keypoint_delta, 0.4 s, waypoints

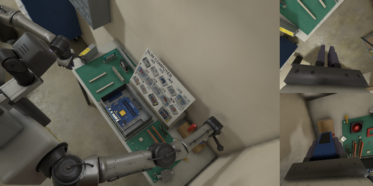R 455 1078 253, 8 99 -13, -81 -1 -59, 42. L -323 930 611, 0 100 0, -28 0 -96, 12. Base. Camera 1254, 7 90 44, 100 -8 0

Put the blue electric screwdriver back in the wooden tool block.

R500500500516500512487501491 L500500500501500500501500500 B500500500
